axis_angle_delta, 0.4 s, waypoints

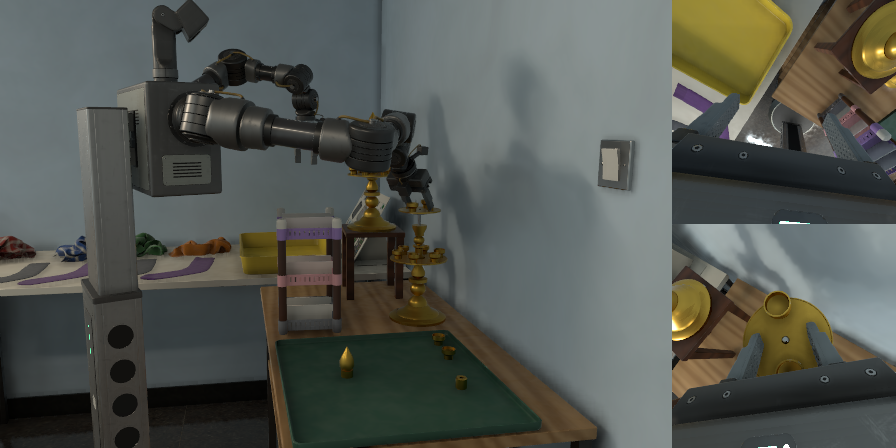R 676 -279 335, 60 24 -76, 38 -92 0, 58. L 588 243 438, 0 0 -100, 0 -100 0, 110. Base. Camera -355 -1553 545, 50 85 -16, 86 -51 0

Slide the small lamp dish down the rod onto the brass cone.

right position: -0.2 0.0 -3.0; rotation: -0.20 0.94 0.26 0.1; gripper: 6.2
left position: -0.1 0.0 0.0
base: 0.0 0.0 0.0
